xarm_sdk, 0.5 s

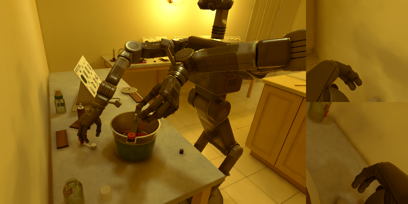R 630 -14 67, 0 0 -100, 93 37 0, 41, tips 15 19 124, 24 75 126, 6 74 125, -10 40 67, -21 39 60. L 526 294 332, 74 -20 -64, -26 -97 0, 44, tips 15 -17 124, 23 -77 126, 6 -76 125, -10 -40 66, -22 -40 60. Base. Camera 722 721 584, -43 -80 -43, -89 45 5
right.set_servo_cartesian([630.4, -13.5, 67.0, 179.8, 0.0, 111.6])
right.set_gripper_position(361)
right.move_thumb(15.1, 18.9, 124.4)
right.move_index(23.7, 74.9, 125.5)
right.move_middle(6.3, 74.3, 125.2)
right.move_ring(-10.0, 40.2, 66.5)
right.move_little(-21.5, 38.7, 59.8)
left.set_servo_cartesian([525.6, 293.9, 331.9, 179.9, -50.2, -14.9])
left.set_gripper_position(390)
left.move_thumb(15.3, -17.4, 124.4)
left.move_index(23.4, -76.7, 125.6)
left.move_middle(6.3, -76.2, 125.2)
left.move_ring(-10.0, -40.4, 65.9)
left.move_little(-21.7, -39.5, 59.6)
base.move(0.0, 0.0, 0.0)

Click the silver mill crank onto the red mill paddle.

right.set_servo_cartesian([626.3, -11.7, 28.5, 179.8, 0.1, 111.6])
right.set_gripper_position(311)
right.move_thumb(15.1, 21.9, 124.3)
right.move_index(23.7, 71.9, 125.5)
right.move_middle(6.3, 72.3, 125.1)
right.move_ring(-10.0, 40.2, 65.5)
right.move_little(-21.3, 38.7, 59.8)
left.set_servo_cartesian([526.0, 294.6, 332.1, 179.8, -50.2, -14.9])
left.move_thumb(15.2, -17.5, 124.4)
left.move_index(23.3, -77.1, 125.3)
left.move_middle(5.8, -76.7, 125.2)
left.move_ring(-10.0, -40.5, 66.0)
left.move_little(-21.5, -39.5, 59.7)
base.move(0.0, 0.2, 0.0)
